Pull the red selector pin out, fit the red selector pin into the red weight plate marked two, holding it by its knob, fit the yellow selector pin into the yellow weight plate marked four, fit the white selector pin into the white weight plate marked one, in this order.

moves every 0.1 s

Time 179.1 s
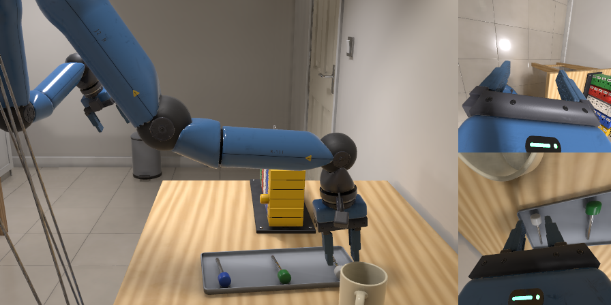C516 R558619460513599507401513499041e472545452 L407588630536588531593467485094e366558538

R501520502500499499500
R501517501
R501511500500500500496
R501506500
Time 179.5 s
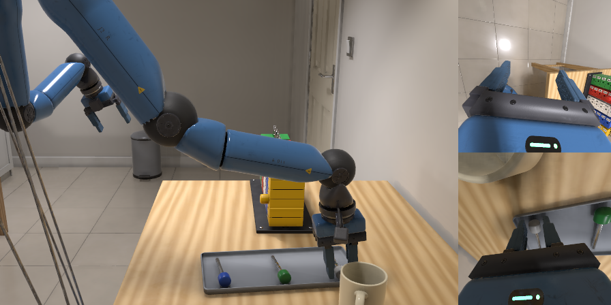C516 R558627461513599507401514498034e475543452 L407588630536588531593467485094e366558538

hold
hold
R500500500500500500480
hold
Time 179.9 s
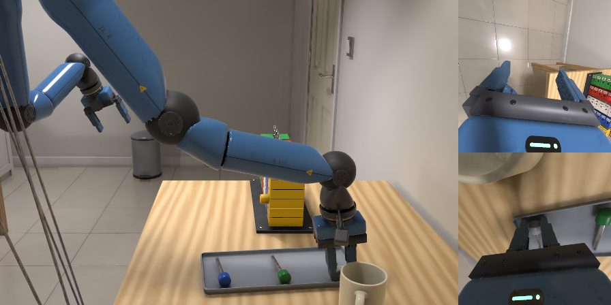C516 R559627461514599507401514498024e475543452 L407588630536588531593467485094e366558538

hold
hold
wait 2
R499489500
R498478501
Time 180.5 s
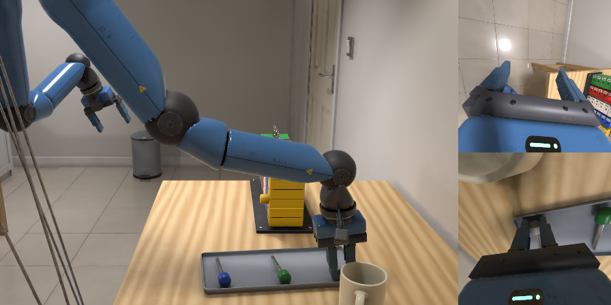C516 R558626461514599507401514498023e474543452 L407588630536588531593467485094e366558538

R490471507
R478470514
R466476521
R459484527
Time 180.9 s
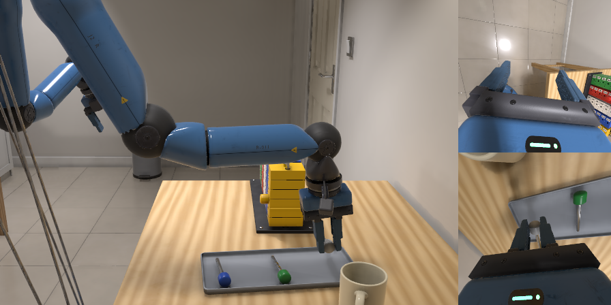C516 R550613467514599507401514498023e462550453 L407588630536588531593467485094e366558538

R456488529
R455488530
R456488531
R458488534
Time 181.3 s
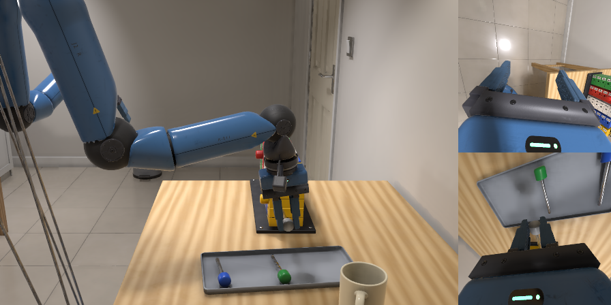C516 R530608480514599506401514498023e445556455 L407588630536588531593467485094e366558538

R461489537
R465489540
R472490545
R479492550501501501500
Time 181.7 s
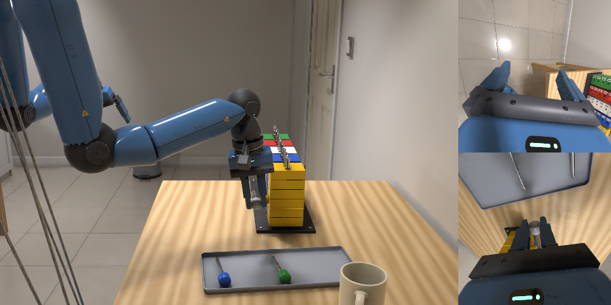C516 R515603498514599506401514498023e438557456 L406588630536588531593467485094e366558538

R484493553504507501500
R486493554507515501500
R486494549509521502500
R486494543511525503500
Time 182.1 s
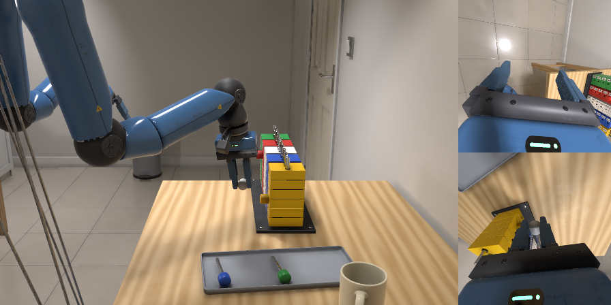C516 R509600521514598511403512519023e440556463 L407588630536588531593467485094e366558537

R486494537511526504500
R487495533511526505500
R488496530512526505500
R488496529512525505500
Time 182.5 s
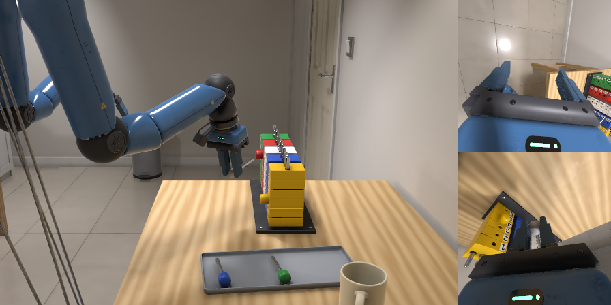C516 R503598536515596522418499557023e440555466 L407588630536588531593467485094e366558537

R488496527511525506500
R489495526511525507500
R488495526511525508500
R488496526511525509500
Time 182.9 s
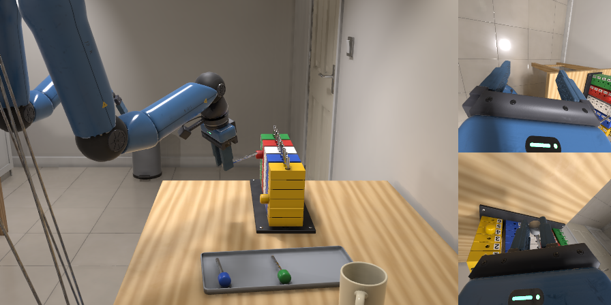C516 R498596548515593532447481582023e439555468 L407588630536588531593467485094e366558538

R488496526512524509500
R489495526512524509500
R493495525511523510500
R498495523510521510500
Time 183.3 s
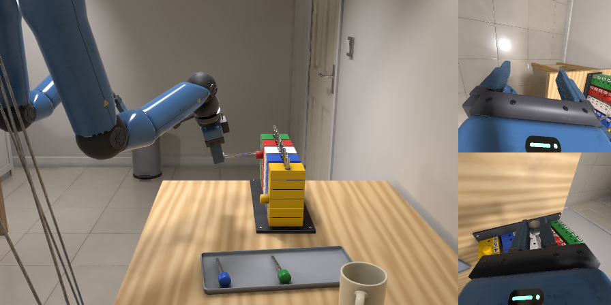C516 R493594559516589542484460590023e439555470 L407588630536588531593467485094e366558538

R507497515507515507500
R514499508504508504500
R512498503
R506499500501501500500
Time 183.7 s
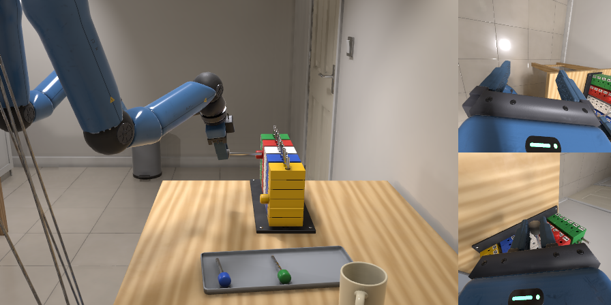C516 R498593564516587546501453588023e442553473 L407588630536588531593467485094e366558538

hold
R499500500500500500500
R499499500
hold
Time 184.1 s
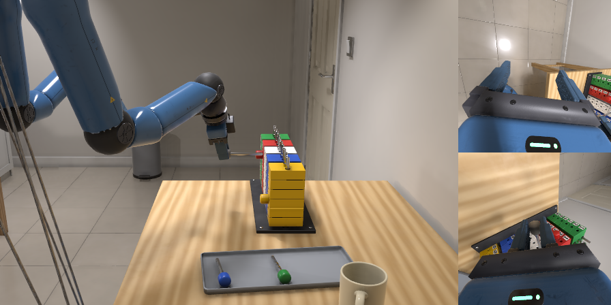C516 R498593564516587546501453588023e442553473 L407588630536588531593467485094e366558538

hold
hold
R501500500
R503500499
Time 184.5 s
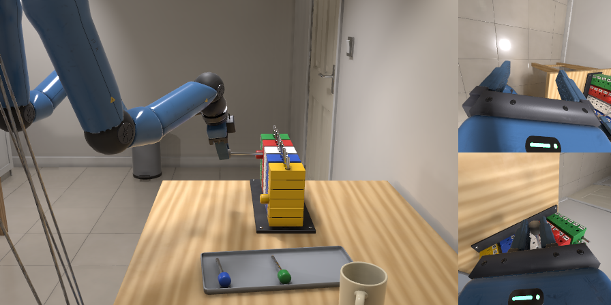C516 R498593564516587546501453588023e442553473 L407588630536588531593467485094e366558538

R504500499
R505500500
R506499500
R506499500
